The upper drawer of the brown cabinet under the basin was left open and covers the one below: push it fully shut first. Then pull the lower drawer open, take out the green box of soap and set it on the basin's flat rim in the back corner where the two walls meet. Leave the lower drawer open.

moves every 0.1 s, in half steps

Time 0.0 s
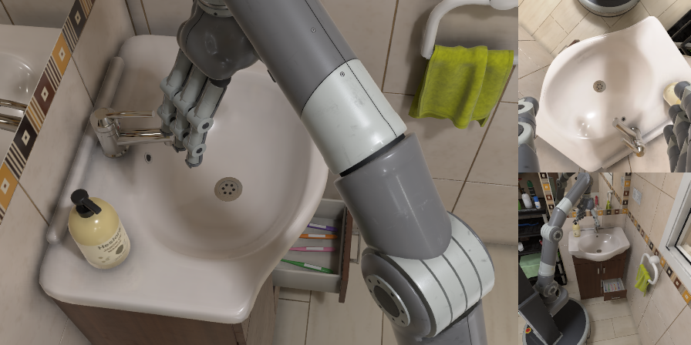C557 R483658379500600500419500441152t500408676i530590678m500590678r470590678e531644313

Rt500501500i500499500m500499500r500499500
R518504503499502503500t500509500i500491500m500491500r500491500
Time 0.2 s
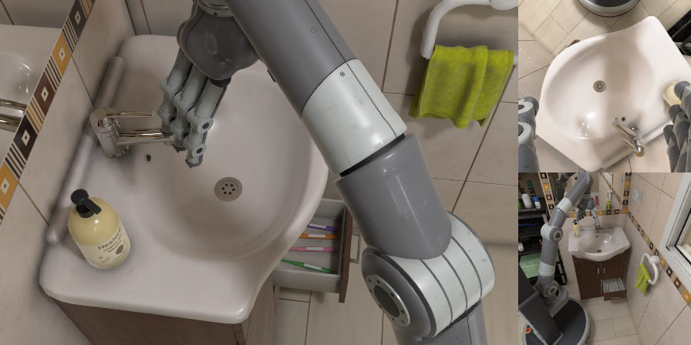C557 R483658379500600500419500441152t500408676i530589678m500589678r470589678e531644313

R542510505498504507500t500512500i500488500m500488500r500488500
R570516508498508513500t500511499i500489499m500489499r500489499
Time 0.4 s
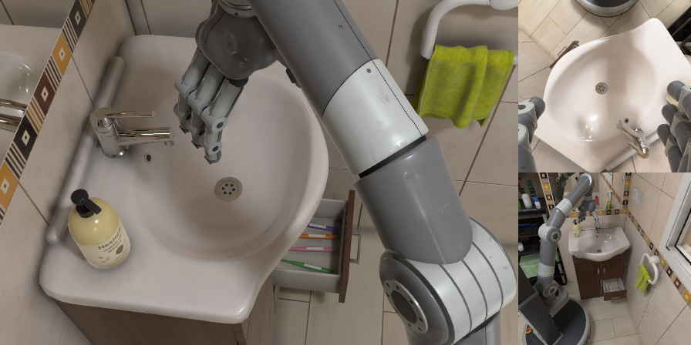C557 R489660380496600499418496442139t500417677i530580679m500580679r470580679e535642310

R590522510496510518500t500508499i500490499m500490499r500490499
R601526513496510518500t500507500i500489500m500489500r500489500
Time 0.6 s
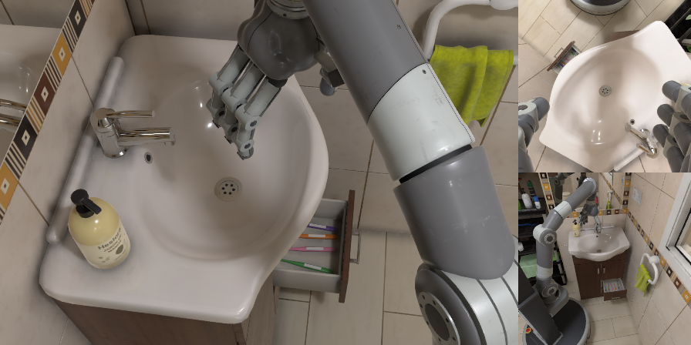C557 R500663381489599498416489446129t500422676i530574678m500574678r470574678e542639304

R603528512496510518500t500506500i500488500m500488500r500488500
R603532512496510518500t500507500i500488500m500488500r500488500
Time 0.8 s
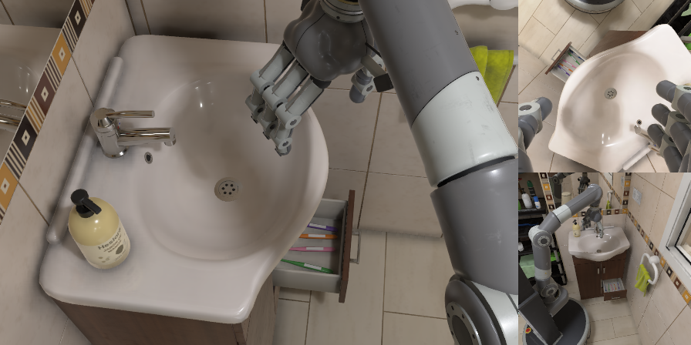C557 R511666382481598496416482449118t500425676i530567678m500567678r470567678e548637299

R602536514496512520500t500507499i500488500m500488500r500488500
R594548517494512521500t500508499i500488500m500488500r500488500
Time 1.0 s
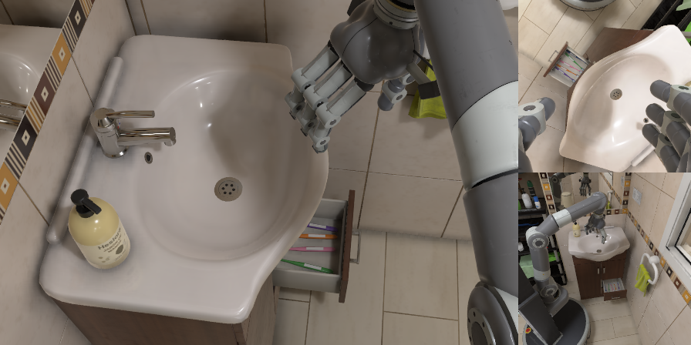C557 R522671384473596496415474454107t500429676i530560678m500560678r470560678e551637295

R588560517494512519500t500509499i500488500m500488500r500488500
R577570521494512521500t500510500i500488500m500488500r500488500
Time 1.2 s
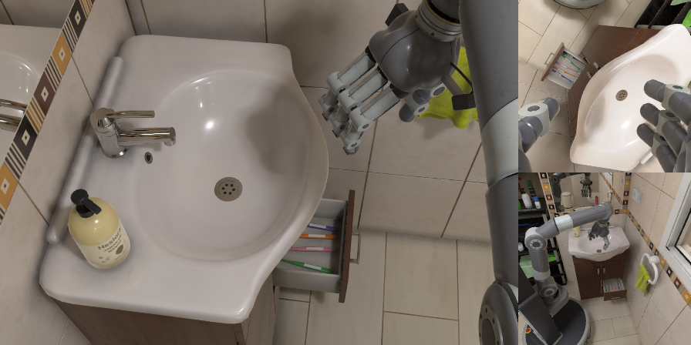C557 R532678386465594495416466458095t500434676i530552678m500552678r470552678e554636293

R566580522494512521500t500510500i500488500m500488500r500488500
R553590525494512519500t500511500i500488500m500488500r500488500
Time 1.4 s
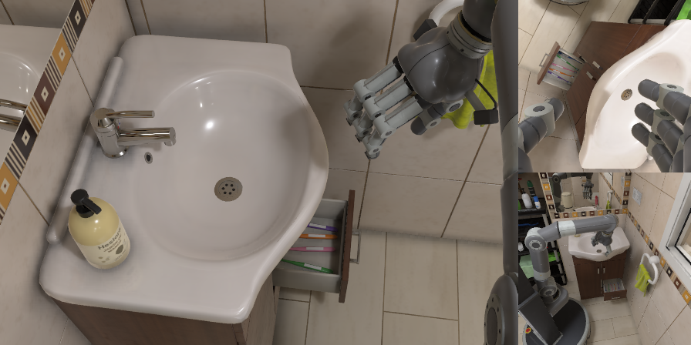C557 R538687388457590494417458463083t500439676i530545678m500545678r470545678e555636294

R540594525496512518500t500511500i500488500m500488500r500488500
R531598523496512518500t500511500i500488500m500488500r500488500
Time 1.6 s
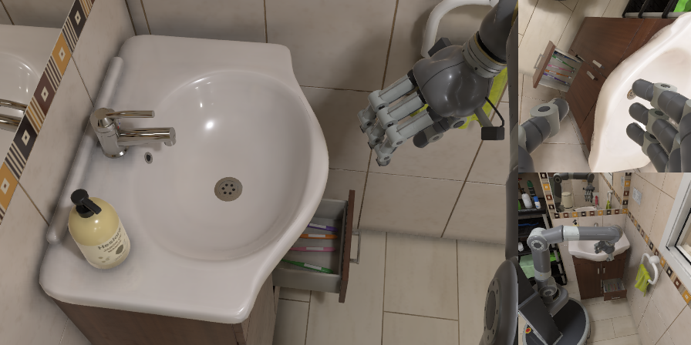C557 R542698391450586495419451468070t500446676i530538678m500538678r470538678e555637297

R525602523496512518500t500512500i500495500m500495500r500495500
R521604525497512518500t500512500i500495500m500495500r500495500
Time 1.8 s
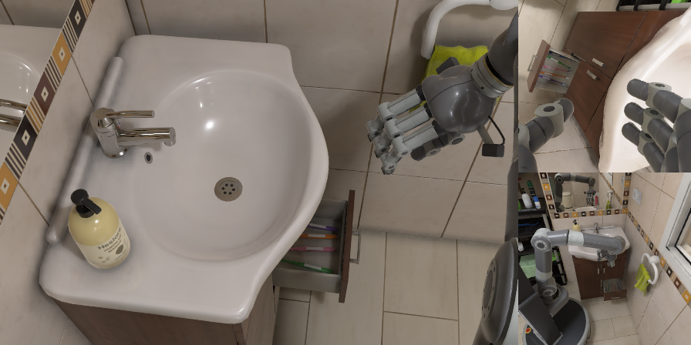C557 R545710394443582495422444472059t500452676i530534678m500534678r470534678e556638302

R521602525497512518500t500512500i500496500m500496500r500496500
R521602525496512518500t500512500
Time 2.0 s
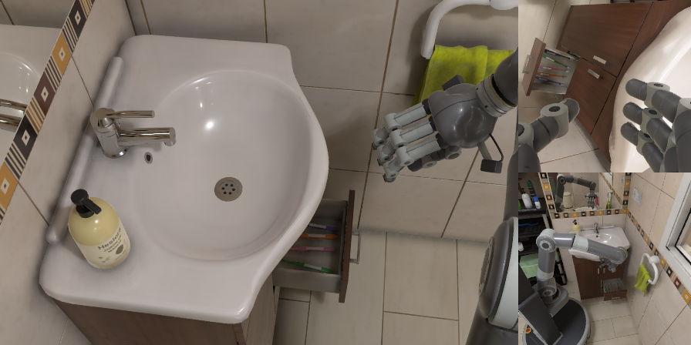C557 R547721397437578497425438477050t500459676i530532678m500532678r470532678e557639308

R521604525496510518500t500501500i500499500m500499500r500499500
R520596521497510516500t500506499i500496499m500496499r500496499
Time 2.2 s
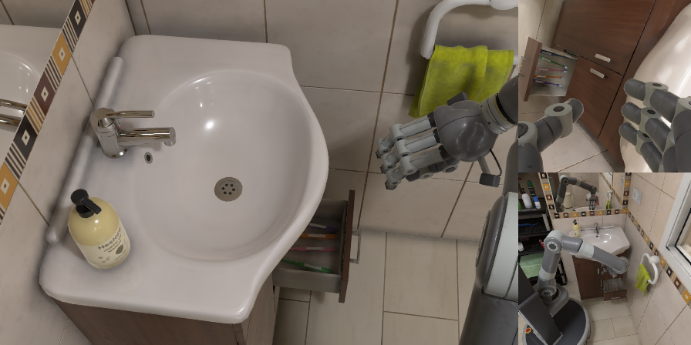C557 R549733399431573498429432481046t500461676i530531678m500531678r470531678e558642316

R516582518498510513500t500504500i500499500m500499500r500499500e526524552
R514574516498508513500e544524544
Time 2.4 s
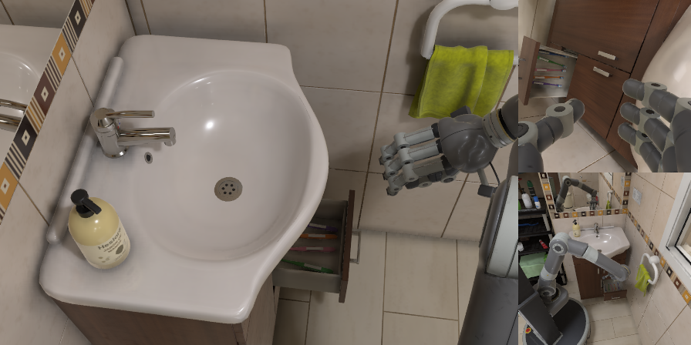C557 R551741401428569500432428484042t500464676i530529678m500529678r470529678e561645323

R515580518496508514500t500501500e561530545
R518588521496510514500t500507498i500497499m500497499r500497499e575540547
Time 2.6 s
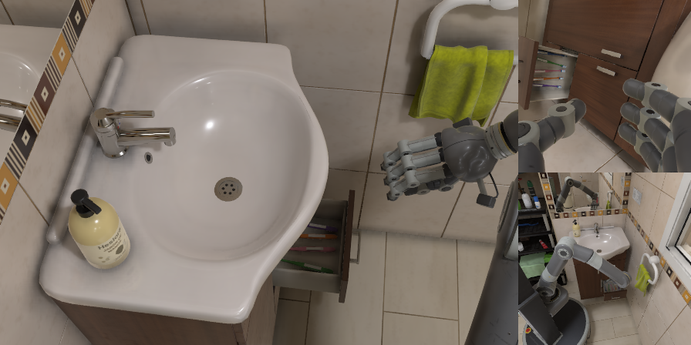C557 R553751403424565501436424488041t500465676i530530678m500530678r470530678e568649328

R518594523497510516500t500502500i500501500m500501500r500501500e584550550
R518600523497510518500e591562552
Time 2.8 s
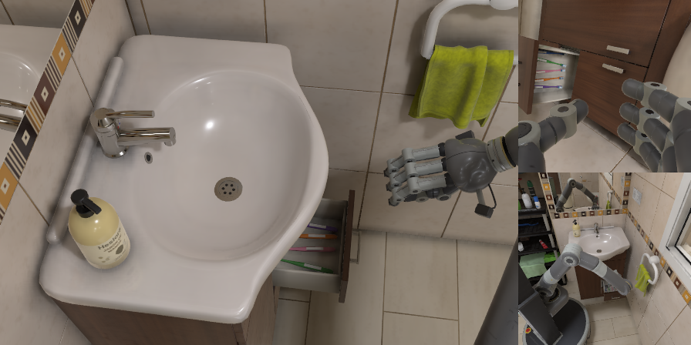C557 R555761406419559502441420491038t500468675i530529678m500529678r470529678e577654334

R518602523496512518500e592574549
R520604523496512518500e593584545
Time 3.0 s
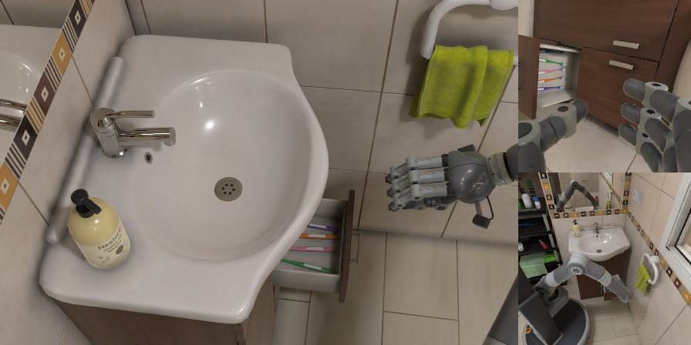C557 R557773409415553505447416495040t500467676i530530678m500530678r470530678e588663340

R520604523497512518500e589594540
R519602525497512518500e584602535
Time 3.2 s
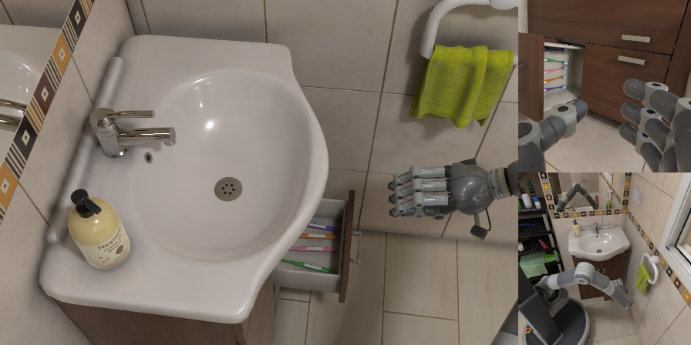C557 R559784411412547508453412499040t500467676i530530678m500530678r470530678e598674344

R519600525496512518500e576608532
R518598523495512516500e576612519
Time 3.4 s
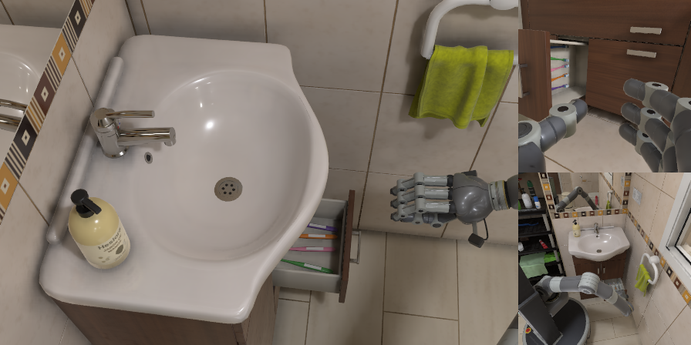C557 R561796414409540510460409503040t500467676i530530678m500530678r470530678e607686348

R515584518498510513500e569602504
R511562513499508511500e554584497
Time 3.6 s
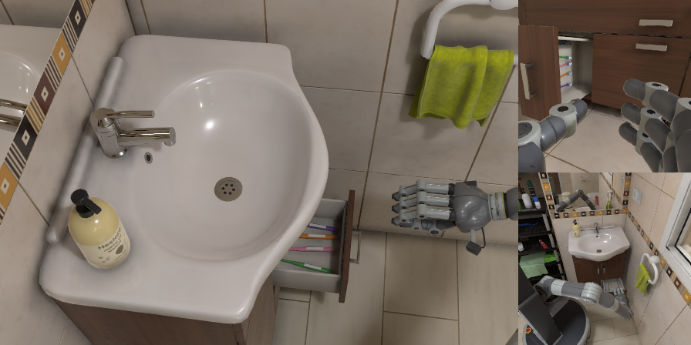C557 R563804416407536513465407504040t500467676i530530678m500530678r470530678e615698349

R505536509e532552496
R503514503500502500500
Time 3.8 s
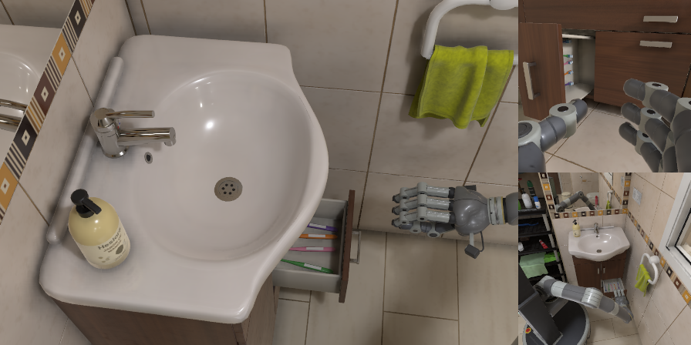C557 R564807417407534514466406505040t500467676i530530678m500530678r470530678e619705348

hold
hold
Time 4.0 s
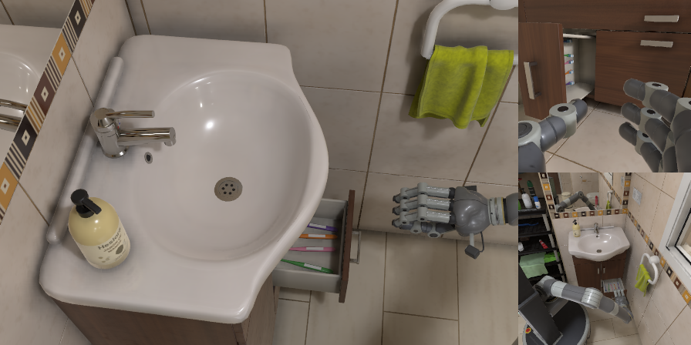C557 R564807417407534514466406505040t500467676i530530678m500530678r470530678e619705348

hold
R498502501
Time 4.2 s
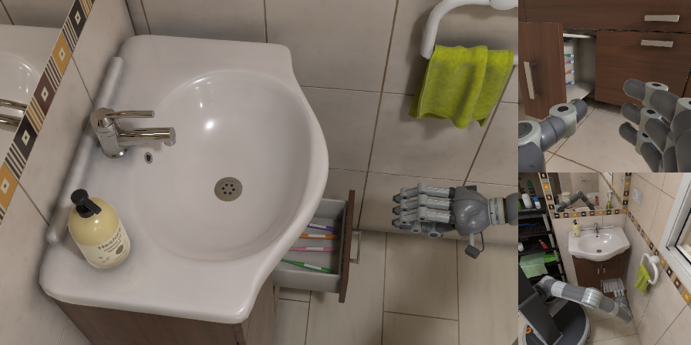C557 R564807417407535514466406505040t500467676i530530678m500530678r470530678e619704348

R498510501e500512500
R500522500e500524500
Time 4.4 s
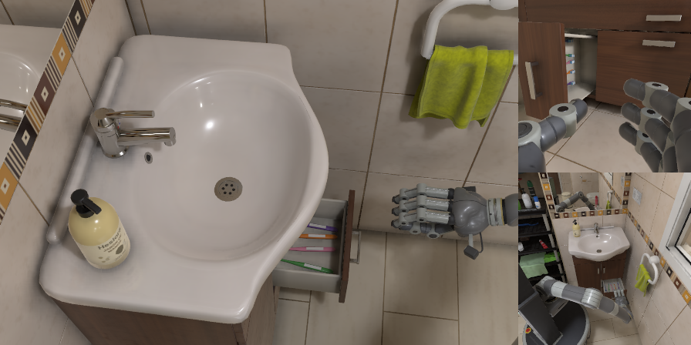C557 R563809417407535514466406505040t500467676i530530678m500530678r470530678e619706348

R500532500e500534500
R500540500e500540500
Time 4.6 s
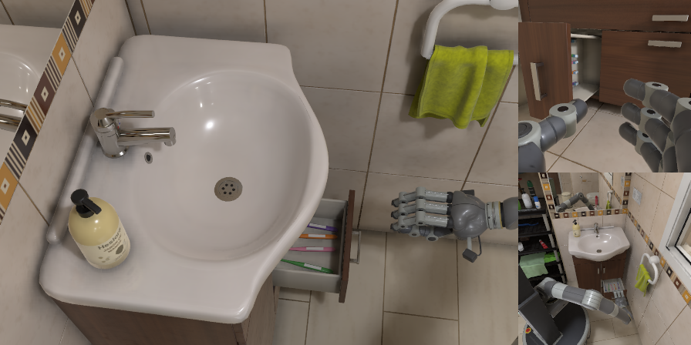C557 R563813417407535514466406505040t500467676i530530678m500530678r470530678e619709348

R500548500e501548502
R500552500e503552501
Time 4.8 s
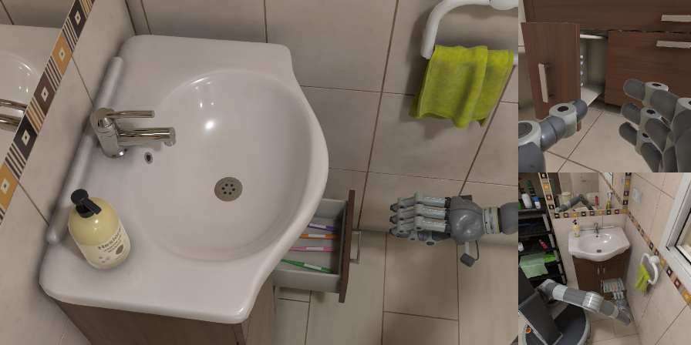C557 R564819417407535514466406505040t500467676i530530678m500530678r470530678e619715348

R500550500e503550501
R500540500e500540500
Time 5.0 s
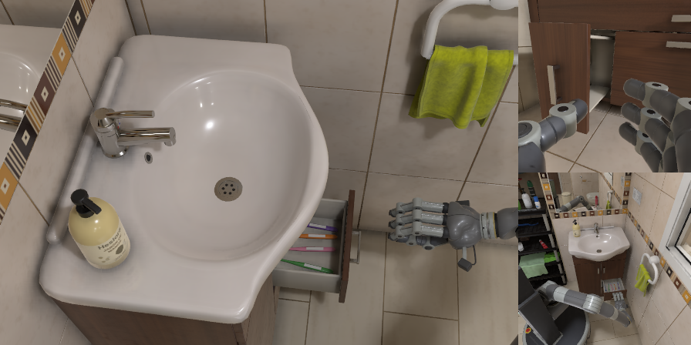C557 R564825417407534514466406505040t500467676i530530678m500530678r470530678e620721348

R500536500e498538501
R500542500e500542500
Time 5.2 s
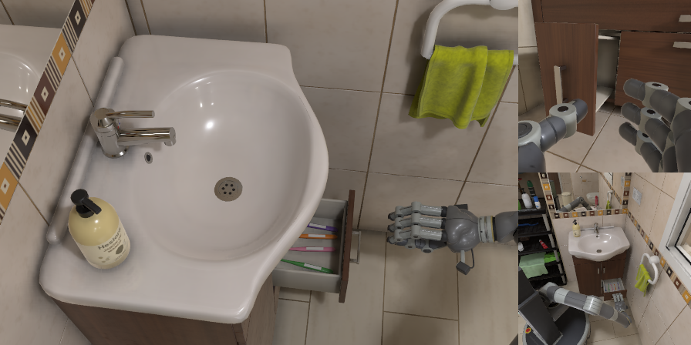C557 R564829417407534514466406505040t500467676i530530678m500530678r470530678e619725348

R500540500e500542500
R500542500e500542500
